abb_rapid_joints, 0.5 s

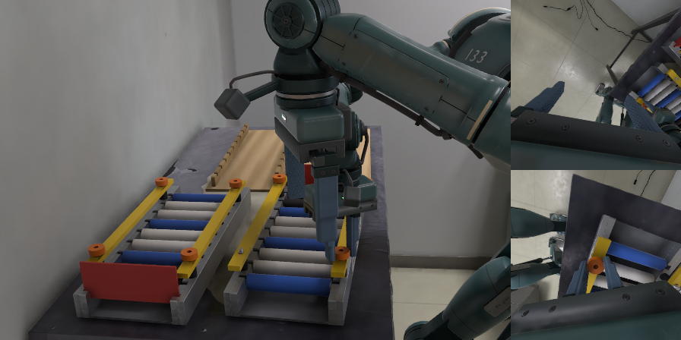R joints 84 -12 -92 83 -96 88 -22, 335 157 97, 0 0 -100, 89 47 0, 28. L joints 132 83 -104 101 -79 116 -139, 355 459 310, -1 0 -100, 35 -93 0, 110. Torso joints 326. Base. Camera 294 1087 590, 18 -92 -35, -98 -17 -6
T_ROB_R: MoveAbsJ [83.6,-12.4,-92.5,83.2,-96.1,88.2,-21.8], vmax, fine, tool0;
T_ROB_R: g_MoveTo 27.9;
T_ROB_L: MoveAbsJ [131.6,82.8,-104.4,101.4,-79.0,115.6,-138.8], vmax, fine, tool0;
T_ROB_L: g_MoveTo 110.0;
Set_torso [325.9];
Set_base [0.0,0.0,0.0];

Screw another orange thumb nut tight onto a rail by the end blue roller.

T_ROB_R: MoveAbsJ [81.3,-12.4,-90.4,83.2,-98.6,90.5,36.8], vmax, fine, tool0;
T_ROB_R: g_MoveTo 18.1;
